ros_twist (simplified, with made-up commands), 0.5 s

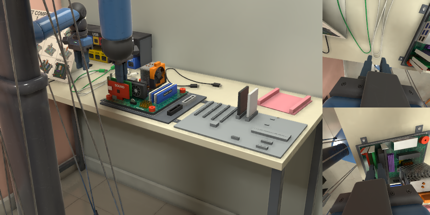R 351 16 919, 0 0 -100, 100 0 0, 12. L 349 225 934, 0 0 -100, 0 -100 0, 26. Base. Camera -798 -1001 1489, 74 53 -42, 58 -82 -3

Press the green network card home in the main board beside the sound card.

right_twist: {linear: {x: -0.001, y: -0.001, z: 0.019}, angular: {x: 0.00, y: 0.00, z: 0.00}}
right_gripper: {position: 0.000}
left_twist: {linear: {x: 0.000, y: 0.000, z: 0.000}, angular: {x: 0.00, y: 0.00, z: 0.00}}
left_gripper: {position: 0.026}
cmd_vel: {linear: {x: 0.000, y: 0.000}, angular: {z: 0.000}}
